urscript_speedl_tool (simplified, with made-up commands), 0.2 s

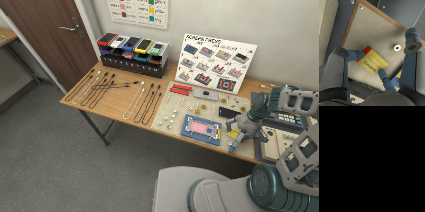R 407 671 325, 0 100 0, -82 0 57, 58, tips 0 -39 157, 110 0 149, 0 38 157, -109 0 150. Base. Camera 691, 0 80 60, 100 0 0

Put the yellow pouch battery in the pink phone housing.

speedl(in_tool([0.004, 0.015, -0.060, 0.02, -0.03, 0.00]), a=5)
rq_move(187)
set_thumb([0.000, 0.000, 0.000])
set_index([-0.021, 0.000, 0.010])
set_middle([0.000, 0.000, 0.000])
set_ring([0.020, 0.000, 0.010])
set_base([0.000, 0.000, 0.00])
